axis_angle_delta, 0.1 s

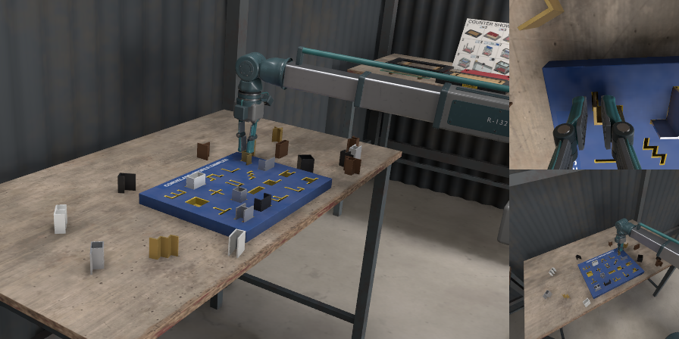R 849 145 914, 0 0 -100, -100 1 0, 14. Base. Camera -9 1518 1465, 48 -80 -36, -84 -53 6

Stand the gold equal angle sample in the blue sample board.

position: 0.8 -2.6 3.7; rotation: 0.00 0.00 1.00 6.1
